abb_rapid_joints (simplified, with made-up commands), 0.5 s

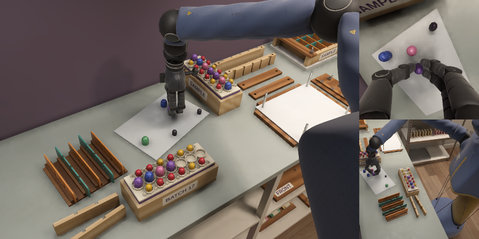R joints 111 6 -121 76 -67 27 -25, 885 54 39, 0 0 -100, -100 -9 0, 12, tips 0 -20 176, 15 12 176, -15 18 178. Torso joints 593. Camera -24 235 866, 70 -16 -69, -18 -98 4
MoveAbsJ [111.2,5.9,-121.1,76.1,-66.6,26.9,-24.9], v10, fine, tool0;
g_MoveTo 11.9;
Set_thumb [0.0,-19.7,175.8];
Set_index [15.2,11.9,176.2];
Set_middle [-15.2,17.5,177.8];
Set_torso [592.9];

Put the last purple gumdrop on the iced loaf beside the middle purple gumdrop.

MoveAbsJ [112.1,6.0,-120.7,76.2,-67.3,27.7,-25.1], v40, fine, tool0;
g_MoveTo 0.0;
Set_thumb [0.0,-14.7,174.4];
Set_index [15.2,10.7,176.2];
Set_middle [-15.2,11.2,176.7];
